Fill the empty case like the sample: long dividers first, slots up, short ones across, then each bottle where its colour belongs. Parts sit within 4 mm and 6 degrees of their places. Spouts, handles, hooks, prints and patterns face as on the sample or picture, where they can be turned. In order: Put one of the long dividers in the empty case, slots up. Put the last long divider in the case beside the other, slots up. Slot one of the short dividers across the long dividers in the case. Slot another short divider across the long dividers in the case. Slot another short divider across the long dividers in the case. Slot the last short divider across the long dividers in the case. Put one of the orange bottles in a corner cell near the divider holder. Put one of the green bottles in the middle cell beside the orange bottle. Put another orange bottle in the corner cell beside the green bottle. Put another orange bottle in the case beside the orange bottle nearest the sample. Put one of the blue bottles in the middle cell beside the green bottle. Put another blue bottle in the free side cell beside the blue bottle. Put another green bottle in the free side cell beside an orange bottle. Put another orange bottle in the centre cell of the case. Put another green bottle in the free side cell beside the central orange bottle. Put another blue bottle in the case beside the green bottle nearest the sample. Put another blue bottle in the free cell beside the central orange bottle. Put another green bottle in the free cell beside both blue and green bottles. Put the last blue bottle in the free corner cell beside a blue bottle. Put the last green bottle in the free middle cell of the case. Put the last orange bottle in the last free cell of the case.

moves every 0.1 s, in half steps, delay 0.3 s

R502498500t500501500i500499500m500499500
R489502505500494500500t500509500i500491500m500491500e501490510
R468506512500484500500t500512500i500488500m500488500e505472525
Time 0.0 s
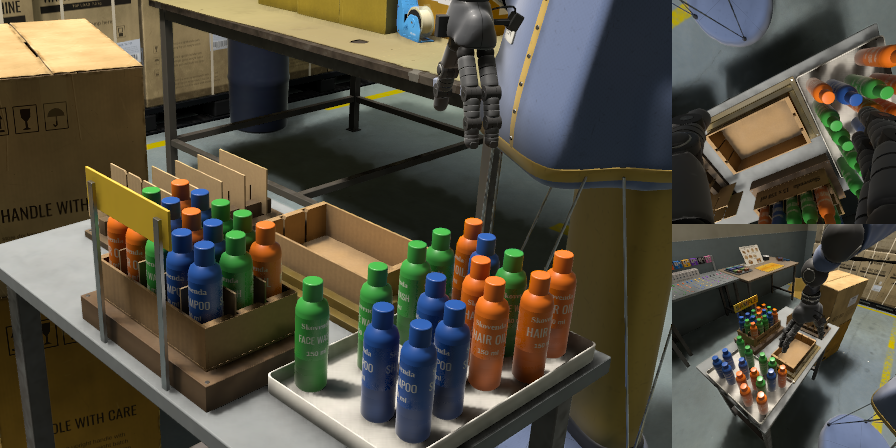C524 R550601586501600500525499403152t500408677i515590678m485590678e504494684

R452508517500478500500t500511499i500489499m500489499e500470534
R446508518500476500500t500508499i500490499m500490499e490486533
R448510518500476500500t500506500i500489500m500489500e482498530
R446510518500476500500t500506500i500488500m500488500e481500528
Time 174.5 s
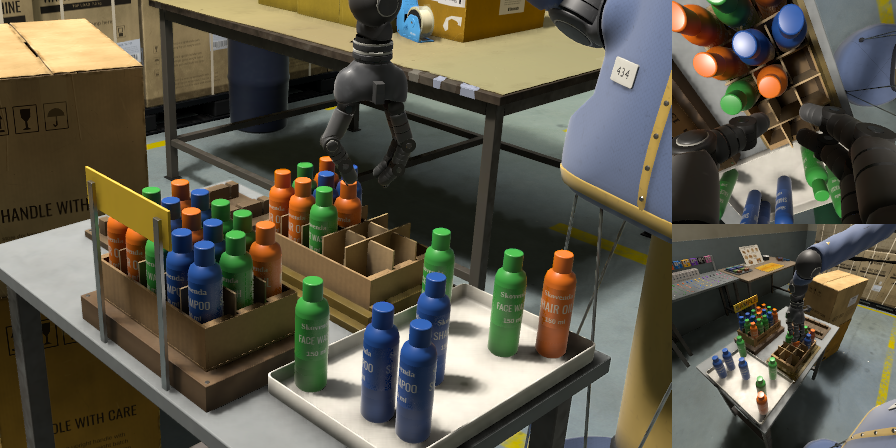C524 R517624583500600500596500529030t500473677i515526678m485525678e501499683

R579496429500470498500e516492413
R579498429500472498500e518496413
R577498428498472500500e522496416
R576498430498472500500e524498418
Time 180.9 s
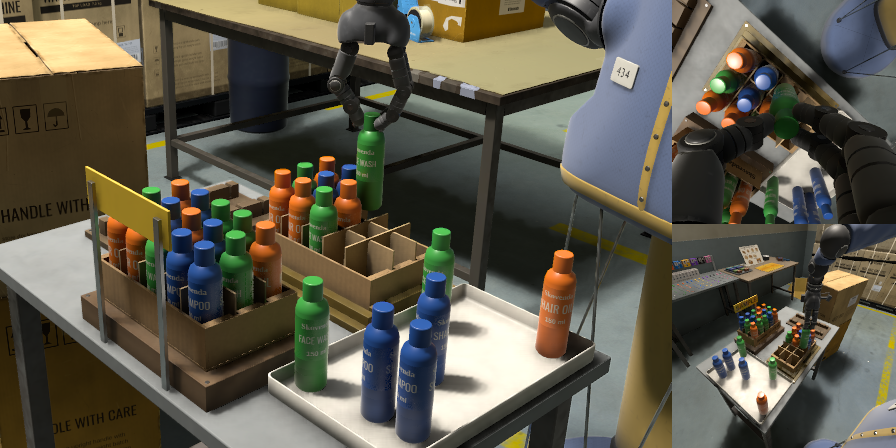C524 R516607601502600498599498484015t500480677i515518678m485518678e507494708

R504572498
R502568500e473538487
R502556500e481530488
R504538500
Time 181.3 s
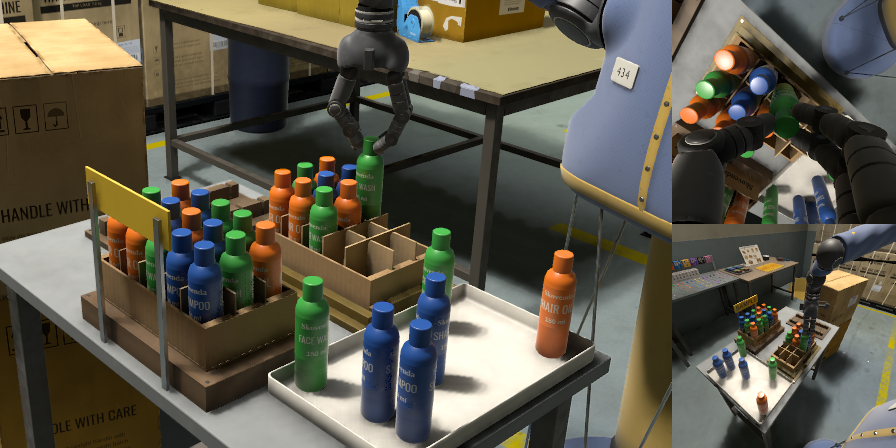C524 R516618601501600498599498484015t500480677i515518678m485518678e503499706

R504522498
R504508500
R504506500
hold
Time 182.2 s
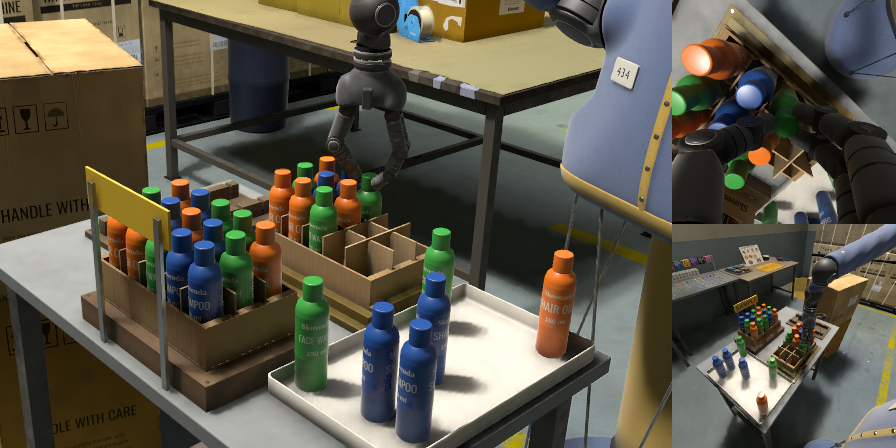C524 R516631601501600498599498484015t500480676i515517677m485517678e499506702

R502500500t500496500i500504500m500504500
R502492500t500494500i500506500m500506500
R504468498502500502500m500506500
R505446493t500498500m500504500
R509452457i500502500e510470463
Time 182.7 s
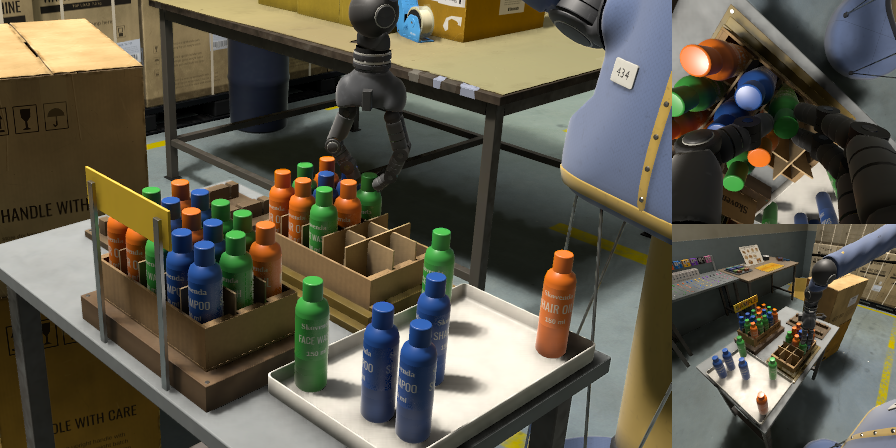C524 R516632601502600498599498484021t500477677i515520678m485520678e499506702

R511474419502500500500e501476420
R514492395502502500500e494488393
R513496391e496496397
R514494393e498498399
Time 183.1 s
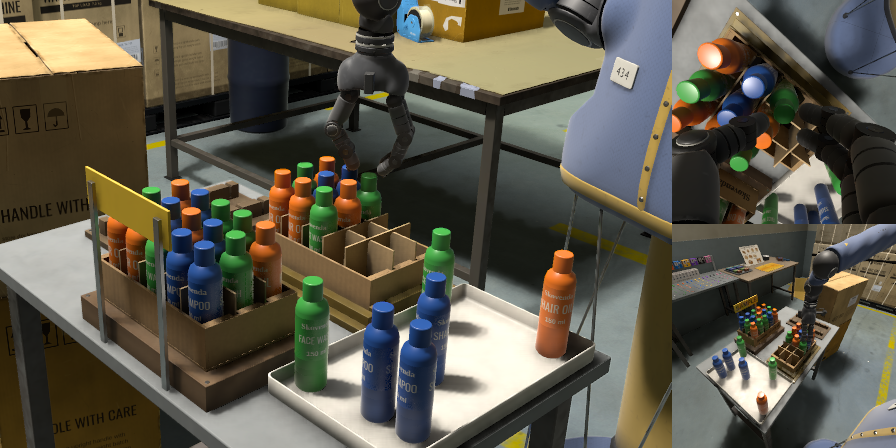C524 R517624598501600498599499484030t500473677i515525678m485526678e501501700

R516496395e502504400
R514496395e503506402
R514498393498502500500e507508402
R515498391e511508401
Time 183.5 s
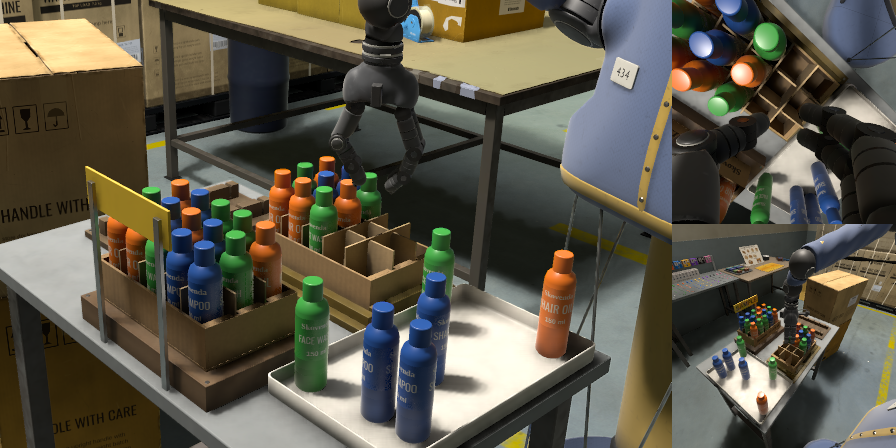C524 R519623576501600500599499483030t500473677i515525678m485526678e501498676

R514498393498502502500e515510401
R514498393e517512403
R514498393e521514404
R514498395498502500500e525516406
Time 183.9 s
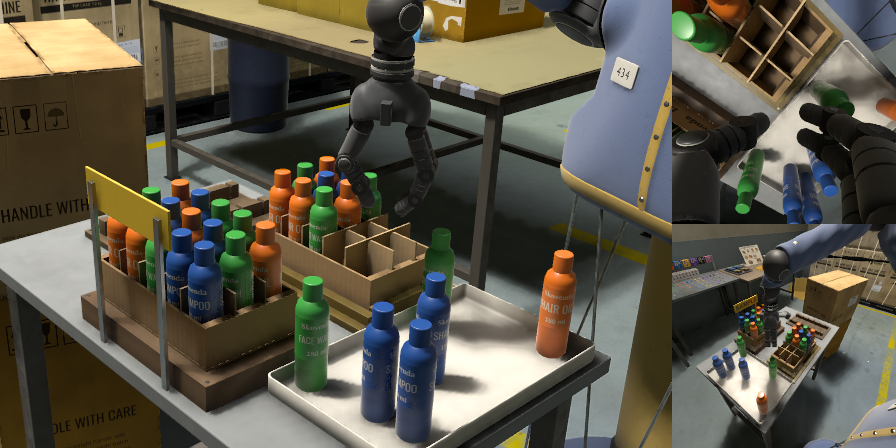C524 R522623553501600500598499482030t500473677i515525678m485526678e504499654

R514498395
R514498397
R514500399
R513500401500502502500e539518410
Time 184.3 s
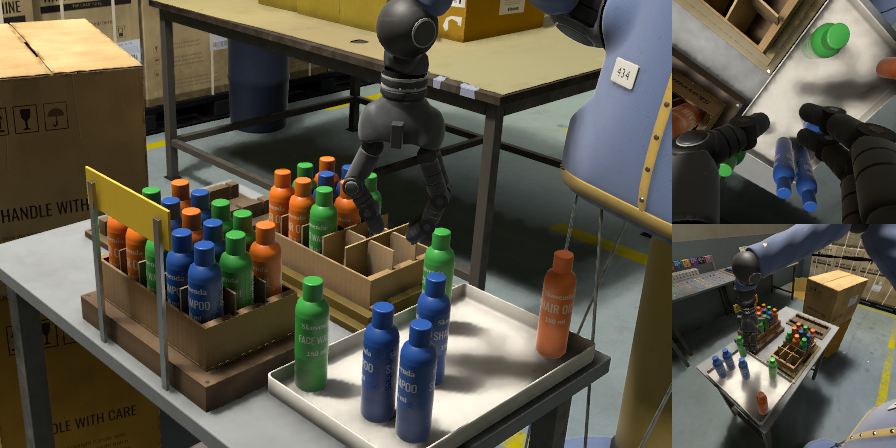C524 R525623530501600500598499481030t500473677i515525678m485526678e509501634

R513500401e545518411
R513502403e546522413
R513504409e544526418
R511506425498502502500e536526432
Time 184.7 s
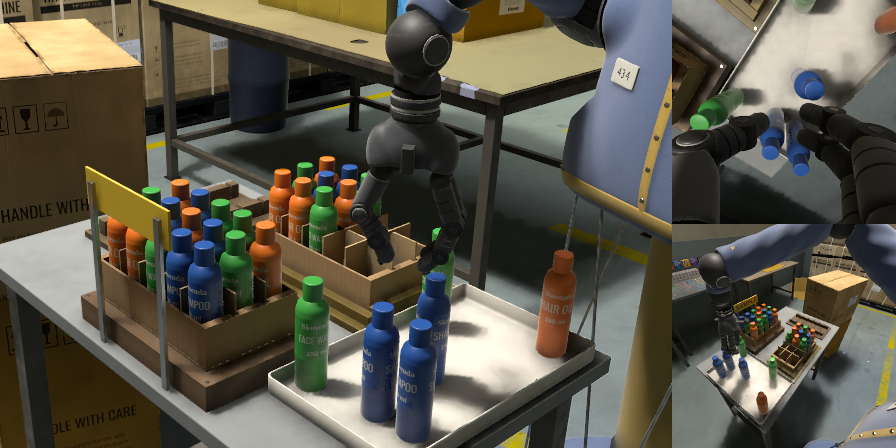C524 R527623509502600500598498480030t500473677i515525678m485526678e517504614

R509510443
R505506470
hold
hold
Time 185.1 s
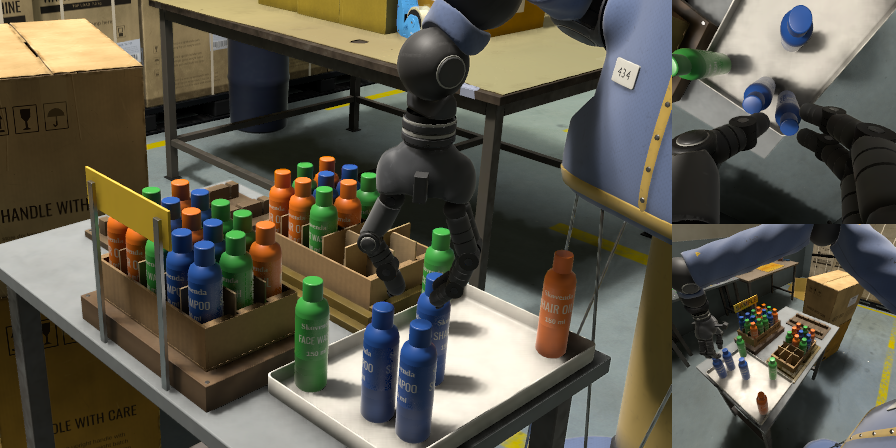C524 R530624490502600501598499480030t500473677i515525678m485526678e527508597

hold
hold
hold
hold
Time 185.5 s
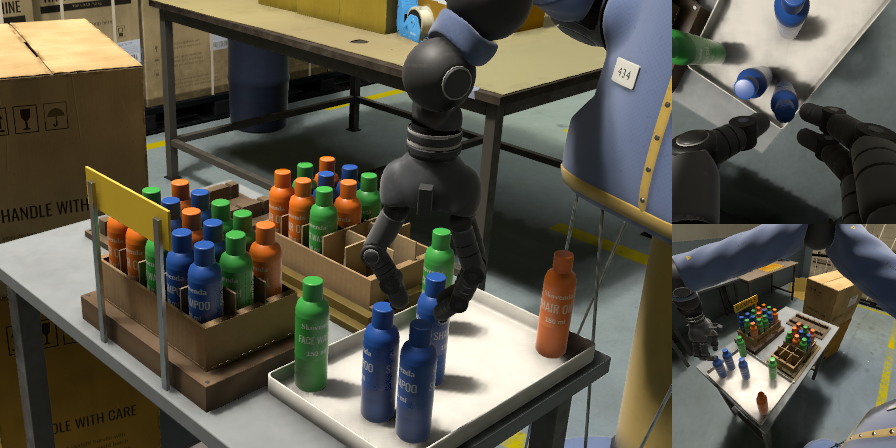C524 R531625486501600500598499479030t500473677i515525678m485526678e529510594

R500498502
hold
hold
hold
R504520500
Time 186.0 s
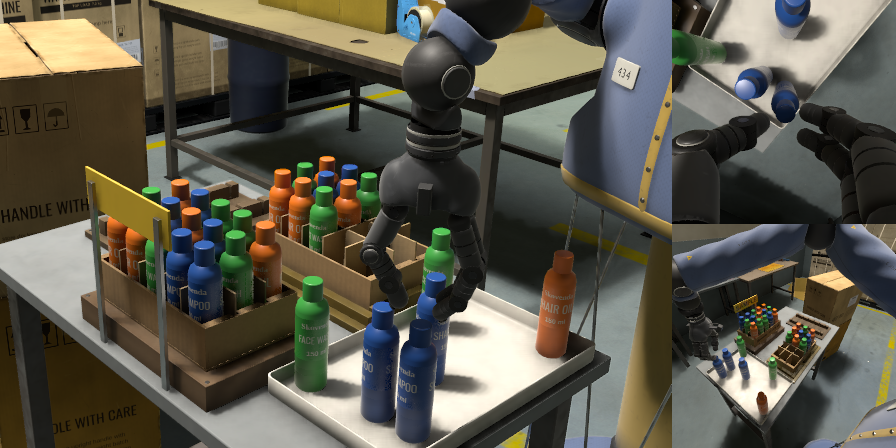C524 R530625486501600500598499479030t500473677i515525678m485526678e528510594

R504538500
R502548500
R500538500
R502522500
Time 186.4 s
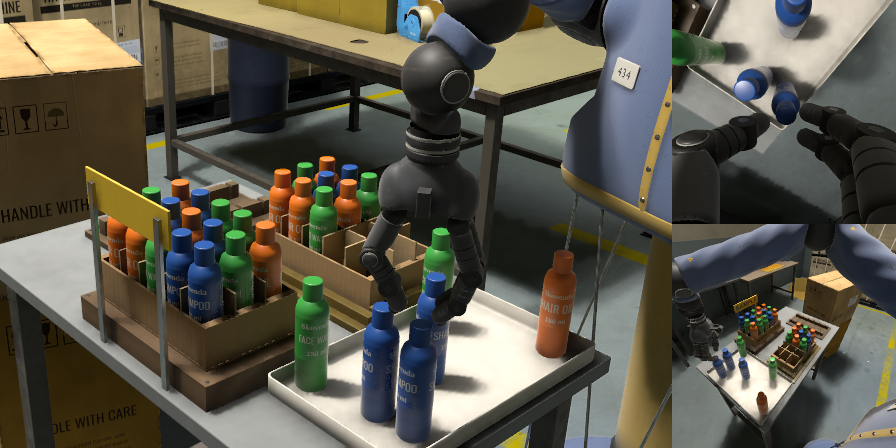C524 R530628486501600500598499479030t500473677i515525678m485526678e528511594

hold
hold
hold
R502498500
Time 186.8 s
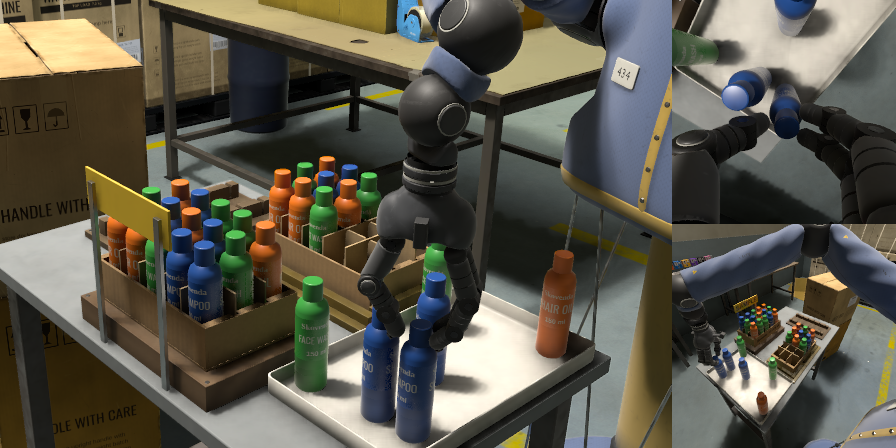C524 R530635486501600500598499479030t500473677i515525678m485526678e526516593

hold
Rt500506500i500496500m500495500
hold
Rt500506500i500496500m500495500
Rt500506500i500496500m500495500
Rt500506500i500496500m500495500
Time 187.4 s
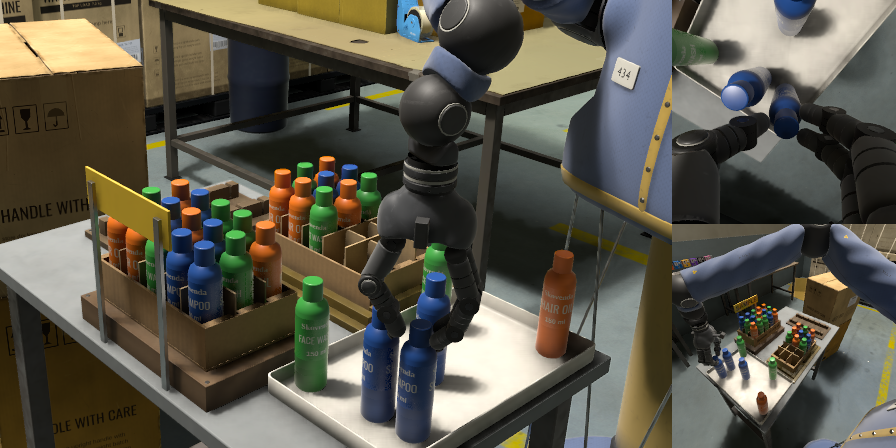C524 R530635486501600500598499479028t500474677i515525678m485525678e526516593

Rt500500499i500496500m500499500
Rt500504498i500498499m500497499
Rt500508497i500496498m500495498
Rt500512496i500494498m500493497
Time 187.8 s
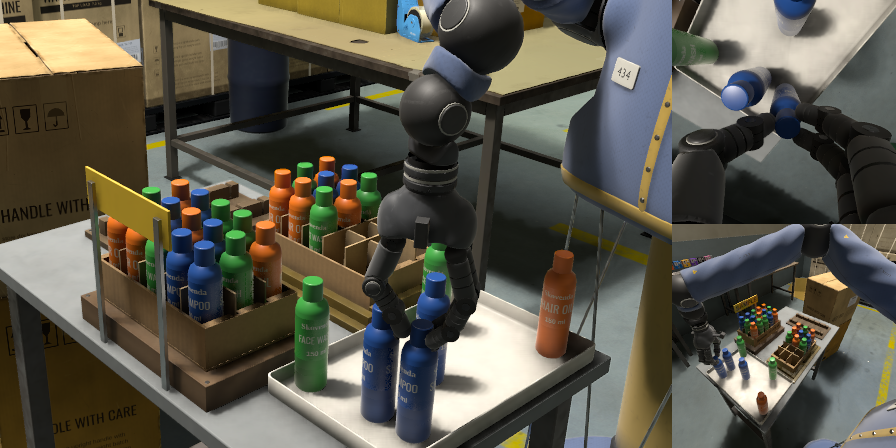C524 R530635486501600500598499479017t500480677i515521678m485520679e526516593

Ri500494498m500493497
R502482502i500493498m500492497
R502454502
R504422500500496500500e521458506
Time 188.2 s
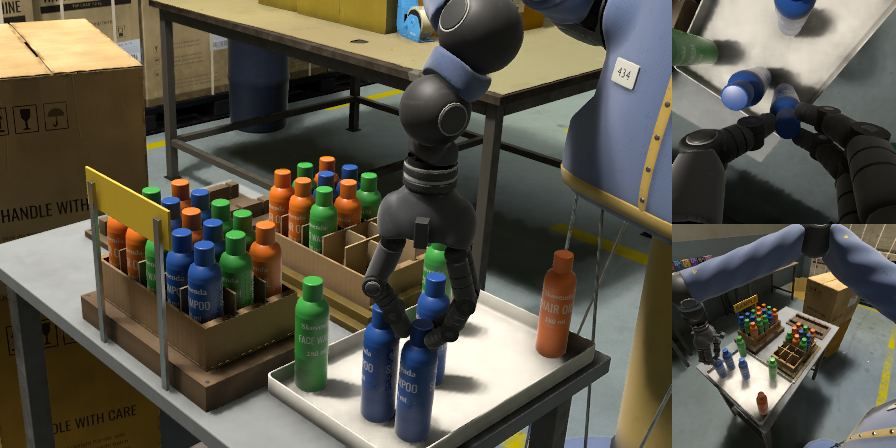C524 R530635486501600500598499479016t500482677i515520678m485520678e526516593

R504402500500492500500e531444508
R504392500500490500500e535442508
R502388500500490500500e538444506
R502390502500490500500e540446507
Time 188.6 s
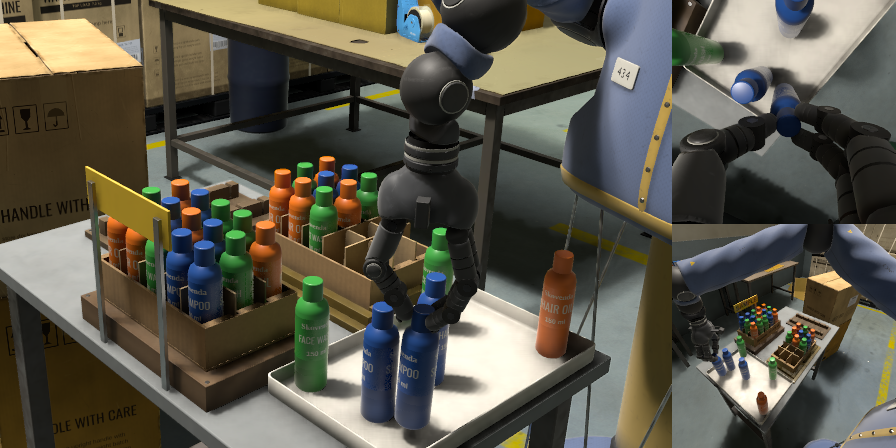C524 R530627486501600499598499480015t500482676i515520678m485519678e528511594

R499392508502490500500e539446511
R494410532502490498500e519450528
R484440565500488498500e487458559
R477470594500488500500e462468582
